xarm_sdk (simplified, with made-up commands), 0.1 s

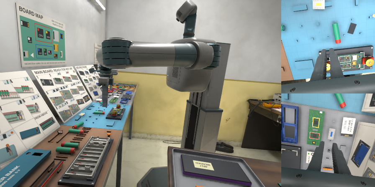R 505 -395 97, 0 0 -100, 97 -25 0, 22. L 533 -9 77, 0 1 -100, -23 -97 -1, 9. Base. Camera 533 894 352, -22 -95 -21, -97 21 7
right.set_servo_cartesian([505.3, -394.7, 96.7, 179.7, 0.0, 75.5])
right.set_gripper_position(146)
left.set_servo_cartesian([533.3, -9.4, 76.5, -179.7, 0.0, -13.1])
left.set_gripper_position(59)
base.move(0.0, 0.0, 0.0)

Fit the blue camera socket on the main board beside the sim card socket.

left.set_servo_cartesian([491.6, -72.6, 74.5, -180.0, 0.1, -13.8])
left.set_gripper_position(3)
base.move(0.2, -0.1, 0.0)
